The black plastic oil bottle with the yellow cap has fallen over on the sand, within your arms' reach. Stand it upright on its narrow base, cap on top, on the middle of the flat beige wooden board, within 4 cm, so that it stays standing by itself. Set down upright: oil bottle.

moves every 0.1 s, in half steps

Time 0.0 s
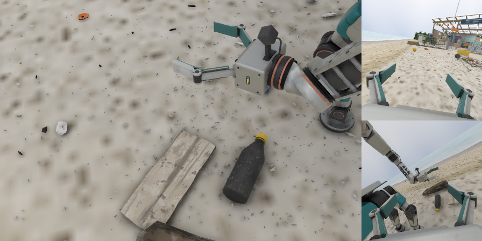C553 R535605468486507401407532515144e621566538 L495623390418507556557506582144e564543318

hold
L504512492500496493500
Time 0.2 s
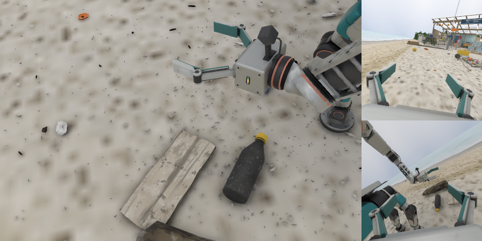C553 R535605468487507401407533515144e621566538 L495623390418507556557506582144e564543318

L513532480502490482500
L522556464505480468500
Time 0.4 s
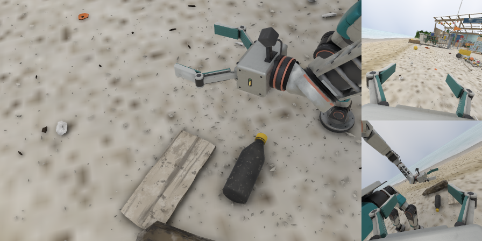C553 R535605468486507401407532515144e621566538 L496626389417511554555503584144e564543318

L528572455506472455500
L533580452507462445500
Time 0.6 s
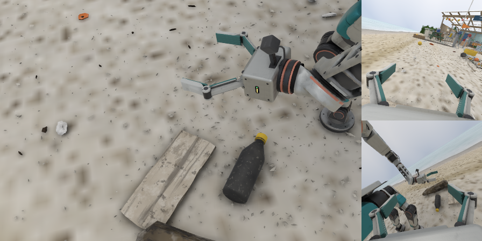C553 R535605468486507401407533515144e621566538 L498631385415520548548495587144e566543318

L536584450507454438470
L540586452509448434500
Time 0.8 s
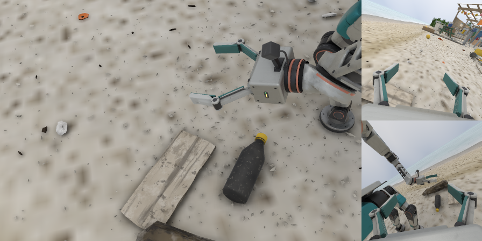C553 R535605468486507401407532515144e621566538 L501638381414533538535486593120e568543317

L541588454510442436500
L543586457510438438500
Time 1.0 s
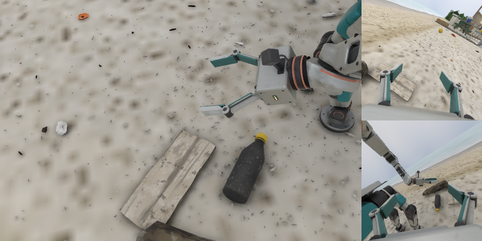C553 R535605468486507401407532515144e621566538 L504645378415547526518478596114e571542317

L545588459507436442500
L547588462507432445500e527530530
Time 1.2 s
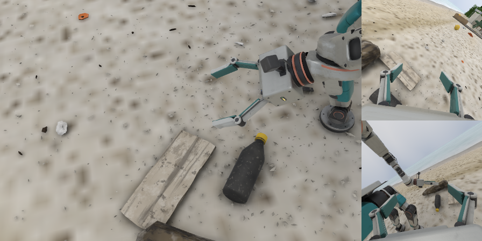C553 R535605468486507401407532515144e621566538 L507650375419556516502475597114e575544319

L548588464505430449500
L548588468504426452500
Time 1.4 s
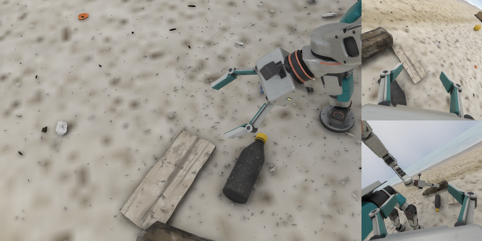C553 R535605468486507401407532515144e621566538 L511658372427569500476475594114e577547321

L552590470499424455500
L553590475497422459500
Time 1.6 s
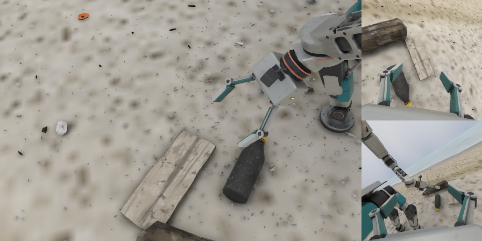C553 R535605468486507401407532515144e621566538 L515665369437577486455479586114e578550326

L555588478493420461500e504566589
L557588481492422467500e496566596
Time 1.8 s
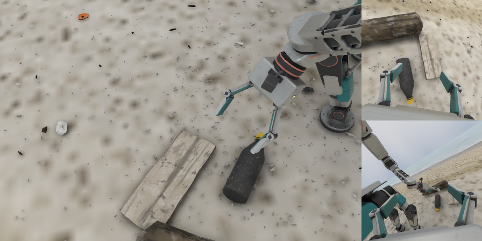C553 R535605468486507401407532515144e621566538 L519672367450582473435485575114e579556332

L556586487490428471500
L557582491490440478500
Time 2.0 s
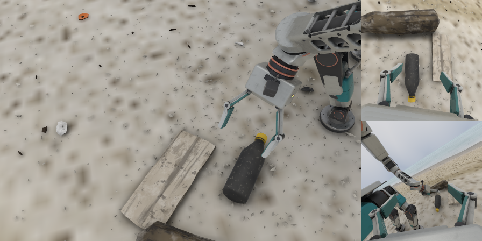C553 R535605468486507401407533515144e621566538 L523679366463585462421493561114e578561340

L551574497489452483500
L540556500492468488500
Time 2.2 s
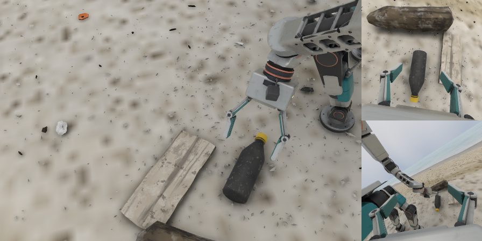C553 R535605468486507401407532515144e621566538 L527685366472585456414498551114e578565348

L524532501496482493500
L512514499498492497500
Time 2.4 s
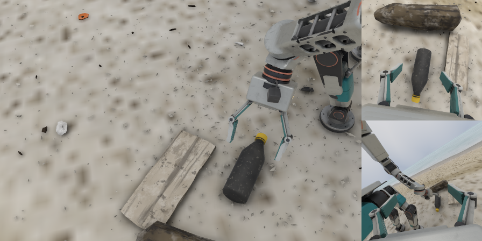C553 R535605468486507401407532515144e621566538 L529687366475585454412500547114e577567353

hold
hold
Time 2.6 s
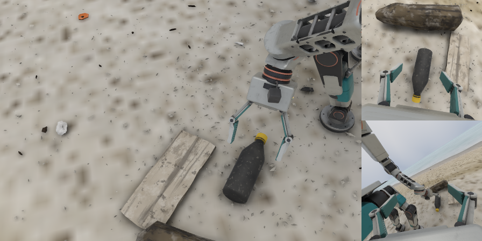C553 R535605468486507401407532515144e621566538 L529688366476585453411500546114e577567354

hold
L498526504
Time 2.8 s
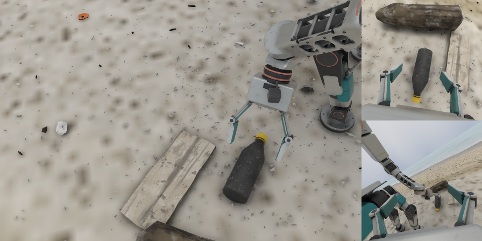C553 R535605468486507401407532515144e621566538 L529688366476585453411500546114e577567354

L497552507
L497580509e465526578
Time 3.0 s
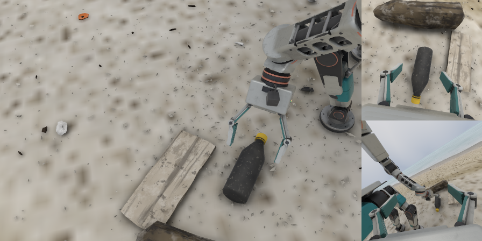C553 R535605468486507401407532515144e621566538 L529692367476585453411500546114e576568356

L498594508500502500473e452528601
L499594506e442526612
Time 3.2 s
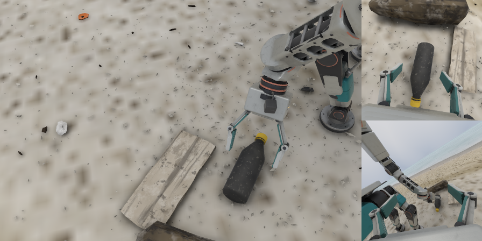C553 R535605468486507401407532515144e621566538 L529698367476585453411500546114e573571364

L499584503
L501560502
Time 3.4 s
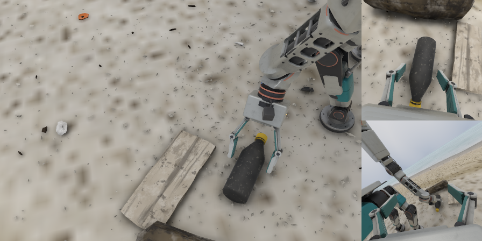C553 R535605468486507401407532515144e621566538 L528707368475584453411500546088e568573373

hold
hold
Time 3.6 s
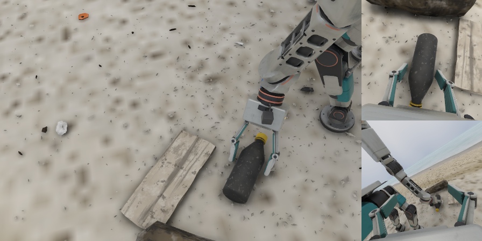C553 R535605468486507401407532515144e621566538 L528709368475585453411500546087e564573380

L503504498500500500474
hold
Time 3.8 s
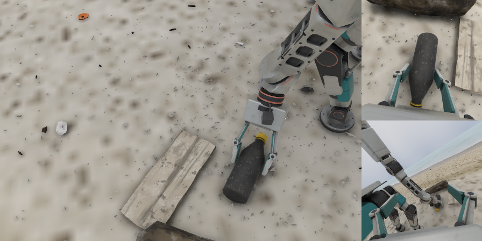C553 R535605468486507401407532515144e621566538 L529709368475585453411500546066e563573381

L502500499
hold
hold
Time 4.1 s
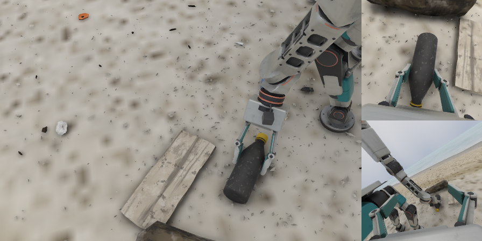C553 R535605468486507401407532515144e621566538 L529709368475585453411500546065e563573381

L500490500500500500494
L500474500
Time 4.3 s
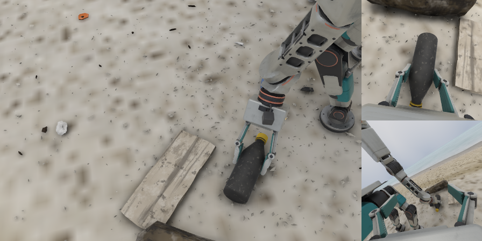C553 R535605468486507401407533515144e621566538 L529709368475585453411500547065e564573381

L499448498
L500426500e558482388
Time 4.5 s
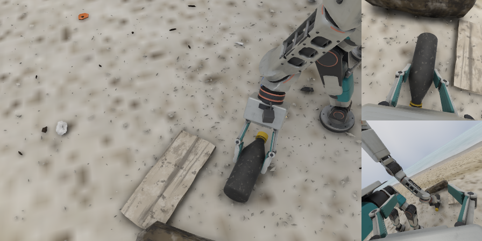C553 R535605468486507401407532515144e621566538 L529706368475585453411500546065e567573375

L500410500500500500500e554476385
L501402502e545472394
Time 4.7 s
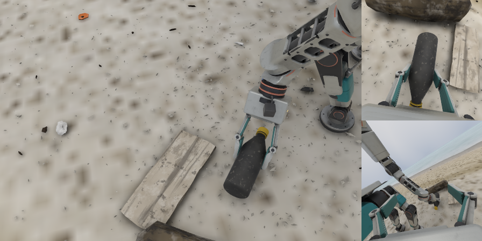C553 R535605468486507401407532515144e621566538 L529700368475585453411500546066e572571366

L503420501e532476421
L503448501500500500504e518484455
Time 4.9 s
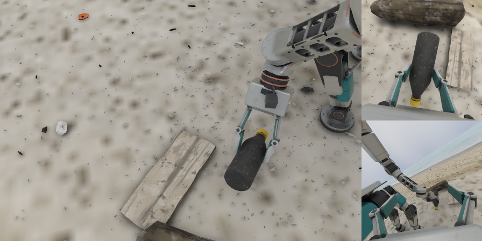C553 R535605468486507401407532515144e621566538 L529694368475585453411500546067e575569358

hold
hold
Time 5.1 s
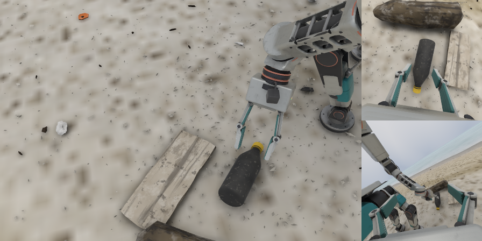C553 R535605468486507401407532515144e621566538 L529690368475585453411500546067e576568356

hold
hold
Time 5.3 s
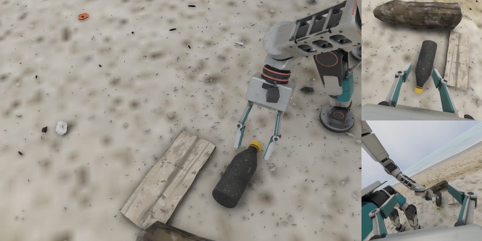C553 R535605468486507401407532515144e621566538 L529689368475585453411500546066e576568356

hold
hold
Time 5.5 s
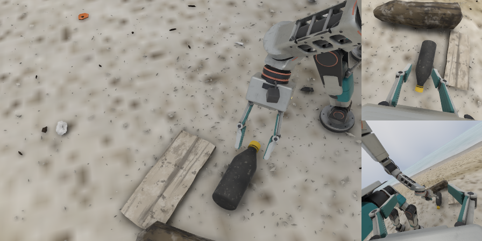C553 R535605468486507401407532515144e621566538 L529689368475585453411500546064e576568356

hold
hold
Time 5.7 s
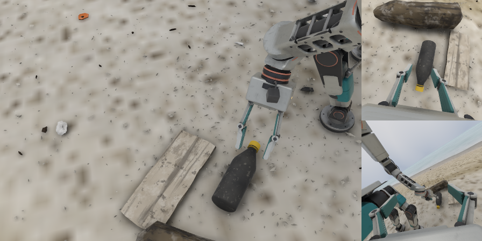C553 R535605468486507401407532515144e621566538 L529689368475585453411500546061e576568356

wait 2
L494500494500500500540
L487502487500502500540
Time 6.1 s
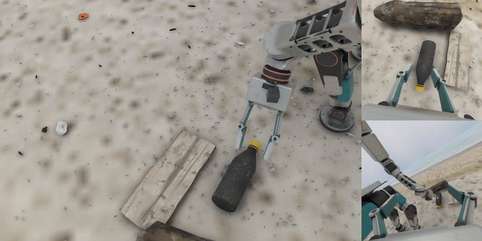C553 R535605468486507401407532515144e621566538 L529689368475585453411500546061e576568356

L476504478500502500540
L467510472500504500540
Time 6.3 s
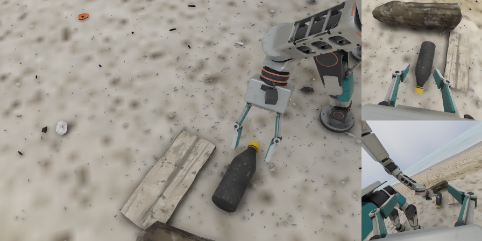C553 R535605468486507401407532515144e621566538 L528690367475585453412500547076e576568355

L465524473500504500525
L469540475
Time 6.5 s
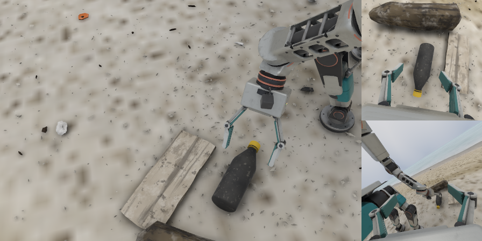C553 R535605468486507401407532515144e621566538 L525691364475585453412500548114e574568355

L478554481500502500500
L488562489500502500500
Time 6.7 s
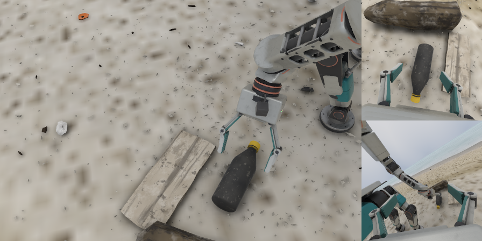C553 R535605468486507401407532515144e621566538 L523695362474585453412500548114e572569358

L494566494500504500500
L496566498500504500473
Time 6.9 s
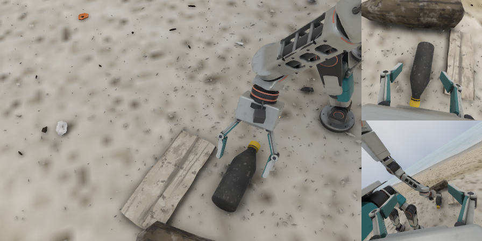C553 R535605468486507401407532515144e621566538 L522700361474585453413500549114e569571364

L500562500
L501554502
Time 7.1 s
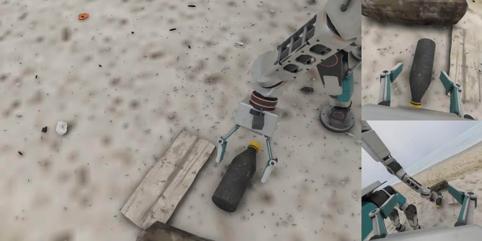C553 R535605468486507401407532515144e621566538 L522705361473584454413500550114e565572371

L503538501
hold
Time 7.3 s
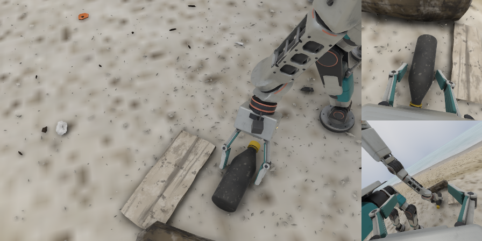C553 R535605468486507401407532515144e621566538 L522708361473585454413500550089e560573379

hold
L500502500500500500474
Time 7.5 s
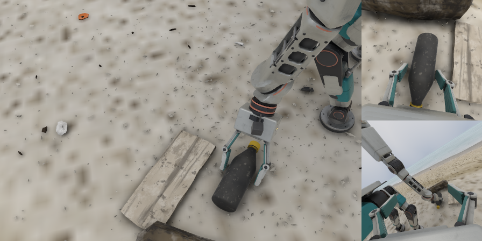C553 R535605468486507401407532515144e621566538 L522710361473585454413500550087e559573381

hold
hold
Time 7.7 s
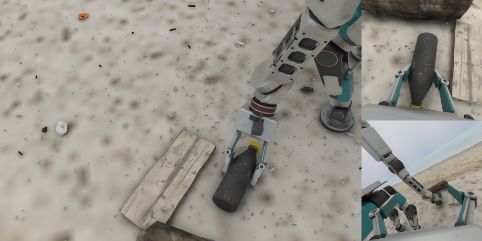C553 R535605468486507401407532515144e621566538 L522710361473585454414500550066e558573382

L500500500
hold
L500488500500500500495
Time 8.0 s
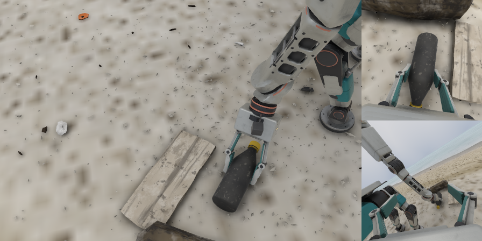C553 R535605468486507401407532515144e621566538 L522710361473585454413500550065e558573382

L500472500
L501450497e560490391
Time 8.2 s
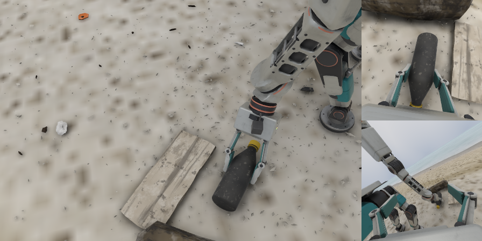C553 R535605468486507401407533515144e621566538 L522709362473585454413500550065e561573378

L501428497e563482377
R500500500 L500414500e556474379
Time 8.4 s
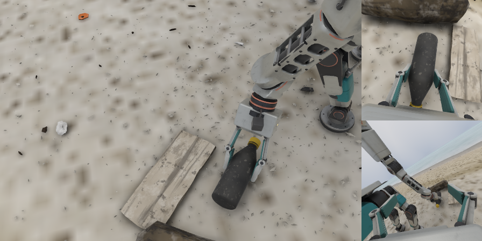C553 R535605468486507401407533515144e621566538 L521704361473585454413500550065e566572369

L504406502e549470389
L503418501
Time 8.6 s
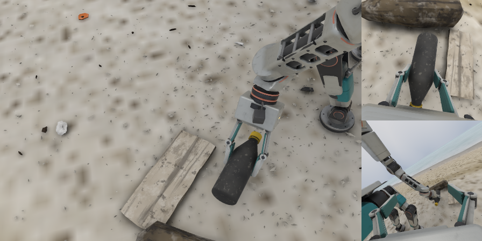C553 R535605468486507401407532515144e621566538 L522697361473585454413500550065e570570359

L503446501
hold
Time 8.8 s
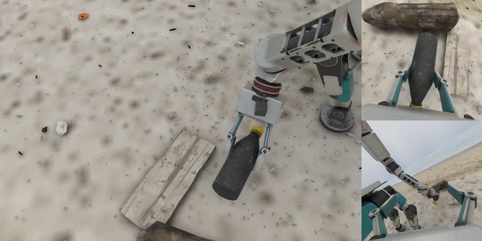C553 R535605468486507401407532515144e621566538 L522691362473585454414500550065e573568354

hold
hold
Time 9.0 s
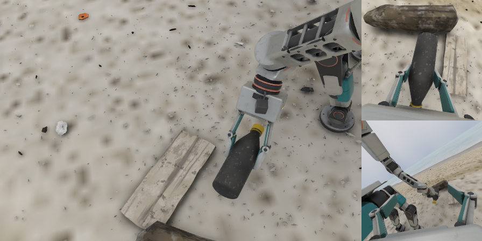C553 R535605468486507401407532515144e621566538 L522690362473585454413500550065e573567353

hold
L490492499497512495500
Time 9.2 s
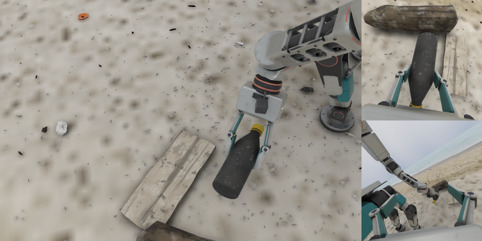C553 R535605468486507401407532515144e621566538 L522690361473585454413500550065e573567353

L483484499493524493500
L473476499488542486500
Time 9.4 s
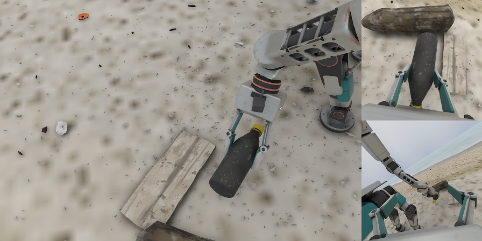C553 R535605468486507401407532515144e621566538 L521689362472584454416502554065e573567352

L470474498483554482500
L468476499478566478500e466484467
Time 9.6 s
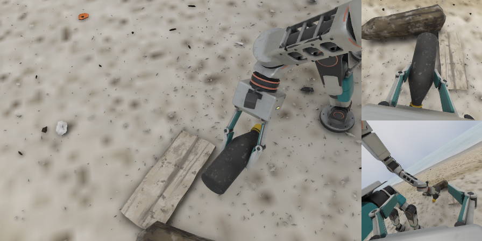C553 R535605468486507401407532515144e621566538 L519687361470584455424508564065e571566350

L466476499473574477500e462484468
L464478500470580477500e459484470
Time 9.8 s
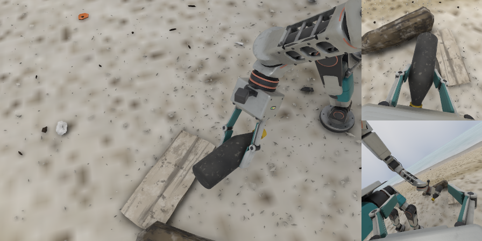C553 R535605468486507401407532515144e621566538 L516685361465583456443519580065e568565347

L462480501470582477500e460484472
L464480500467580476500e460484476
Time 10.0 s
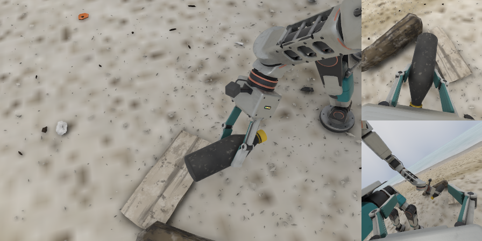C553 R535605468486507401407532515144e621566538 L513683361461581457464529588065e565564345

L461482499466580477500e458486480
L462482501463578477500e457486483
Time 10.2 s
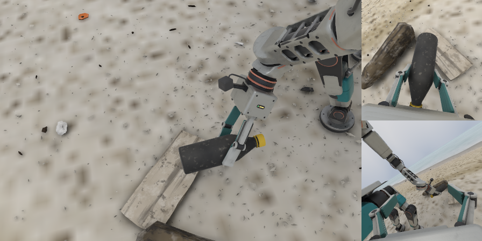C553 R535605468486507401407532515144e621566538 L510682361457580459485539591065e562563343

L461484499461578478500e457488485
L461484499460578479500e459488489
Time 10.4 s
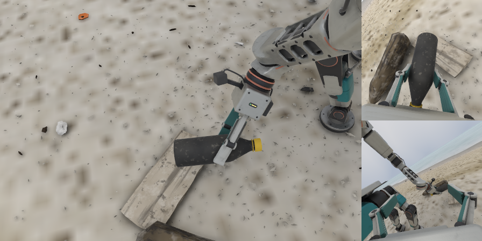C553 R536605468486507401407533515144e621566538 L507681361453579460507549587065e559562342

L461486499458578480500e460488490
L461486499456578481500
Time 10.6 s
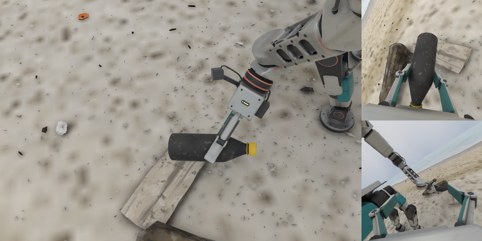C553 R535605468486507401407532515144e621566538 L504679361449577461528557577065e556561341

L461486499453576480500
L460488500452574482500
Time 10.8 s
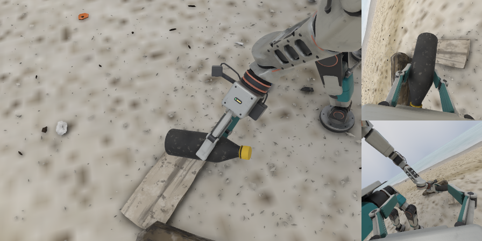C553 R536605468486507401407533515144e621566538 L501678361445575463545564562065e553560340

L460488500450574483500
L460488500448572484500
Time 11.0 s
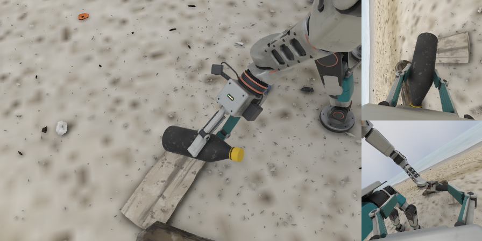C553 R535605468486507401407532515144e621566538 L498678361441573464559568543065e550559341

L461490499448572484500e464492504
L460490500447572485500e464494507
